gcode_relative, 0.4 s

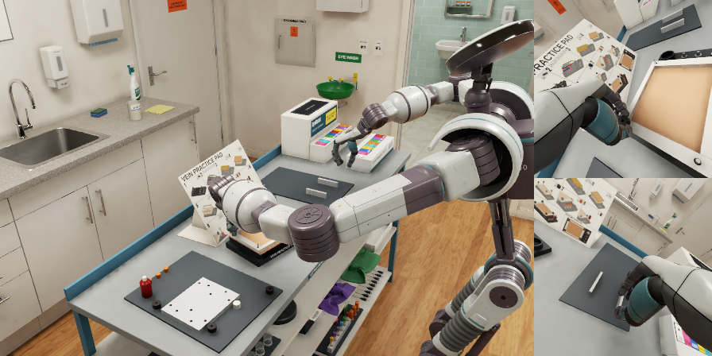R 599 -280 164, 0 1 -100, 100 -5 0, 24, tips 21 35 153, 30 80 155, 6 80 154. L 789 301 86, 1 2 -100, -59 81 1, 15, tips 26 -41 153, 34 -79 155, 8 -75 154. Base. Camera -116 1495 1023, 48 -76 -44, -85 -52 -3

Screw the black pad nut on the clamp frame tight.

T1 G91 G1 X0.0 Y0.0 Z0.0 A0.0 B0.0 C0.0 S24.9
T2 G91 G1 X1.2 Y0.2 Z-0.1 A0.1 B-0.1 C-19.1 S0.0
T2 M100 (thumb) -2.6 0.0 -0.4
